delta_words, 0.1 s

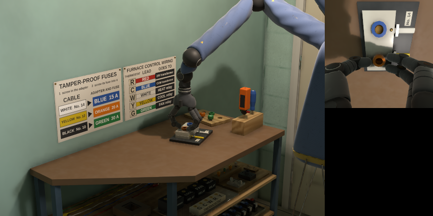R 99 755 2148, 0 100 0, 89 0 -47, 34, tips 0 -29 158, 15 27 160, -15 28 161. Camera 808, 0 29 96, 100 1 0

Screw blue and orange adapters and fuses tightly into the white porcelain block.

R near 1 ccw 26t500500500i500501500m500500500
